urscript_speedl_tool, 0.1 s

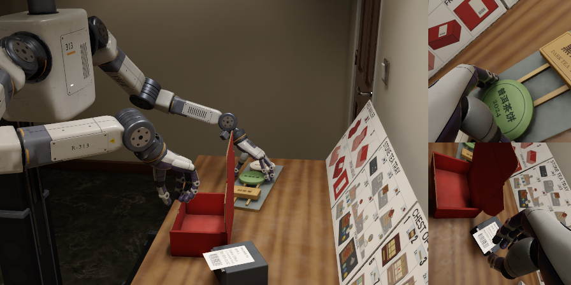R -105 512 1013, 0 100 0, 70 0 71, 16, tips 15 31 124, 21 62 125, 4 62 125, -12 63 122, -28 65 109. L 126 755 1649, -4 99 -10, -94 0 33, 96, tips 15 18 120, 21 -107 124, 4 -111 122, -13 -112 119, -28 -110 99. Base. Camera 786, -1 35 94, 100 2 0

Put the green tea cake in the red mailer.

speedl(in_tool([0.000, 0.000, 0.000, 0.00, 0.00, 0.00]), a=5) # right
rq_move(214) # right
set_thumb([0.000, 0.000, 0.000]) # right
set_index([0.000, 0.000, 0.000]) # right
set_middle([0.000, 0.000, 0.000]) # right
set_ring([0.000, 0.000, 0.000]) # right
set_little([0.000, 0.000, 0.000]) # right
speedl(in_tool([0.000, 0.000, 0.000, 0.00, 0.00, 0.00]), a=5) # left
rq_move(0) # left
set_thumb([-0.001, -0.090, 0.040]) # left
set_index([-0.002, 0.102, 0.043]) # left
set_middle([-0.001, 0.081, 0.030]) # left
set_ring([-0.001, 0.090, 0.032]) # left
set_little([0.009, 0.082, 0.050]) # left
set_base([0.000, 0.000, 0.00])
